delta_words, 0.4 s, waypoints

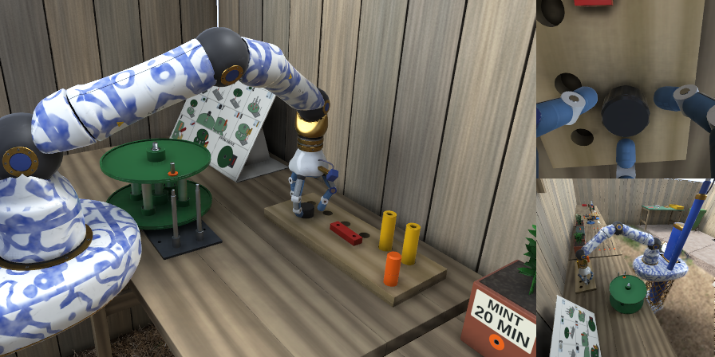R 102 563 1061, -1 100 -1, -100 -1 -2, 54, tips 0 -35 147, 30 17 146, -30 18 147. Base. Camera 613, 1 42 91, 100 -2 0

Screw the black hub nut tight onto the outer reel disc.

R down 8 tipaway 0 close 16t500508500i494497500m508495500 B500500500
